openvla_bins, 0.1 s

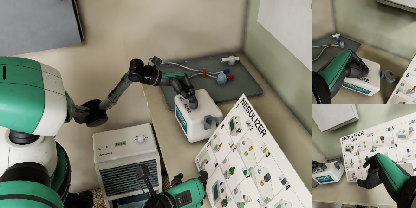R 99 198 887, 17 -15 97, 96 -18 -20, 28, tips 15 17 125, 15 76 125, 6 44 74, -10 40 66, -21 39 60. L 128 -23 1132, 62 78 0, -66 53 -53, 0, tips 17 -40 125, 16 -52 126, 6 -43 74, -10 -40 66, -22 -39 59. Base. Camera 867, -7 -77 -64

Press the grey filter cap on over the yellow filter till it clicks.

128 128 128 128 128 128 76 128 128 128 128 128 128 128 128 128 128 128 128 128 128 128 128 130 130 128 128 128 0 129 119 124 130 136 123 128 128 127 128 128 127 128 128 126 128 128 128
